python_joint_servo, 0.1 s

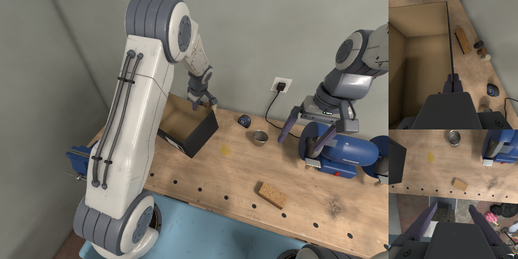R joints -4 1 121 0 59 4, 587 -164 391, 0 0 -100, 0 -100 0, 80. L joints -3 40 99 -22 27 90, 807 197 232, 29 15 -94, 89 -40 21, 3. Torso joints 907. Camera 235 23 765, 63 20 -75, 30 -95 0
right.servo_j([-0.068, 0.012, 2.104, 0.000, 1.025, 0.069])
right.gripper.move(0.080)
left.servo_j([-0.056, 0.693, 1.724, -0.391, 0.465, 1.563])
left.gripper.move(0.003)
torso.move(0.907)

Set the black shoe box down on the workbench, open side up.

left.servo_j([-0.004, 0.804, 1.698, -0.670, 0.490, 1.785])
left.gripper.move(0.001)
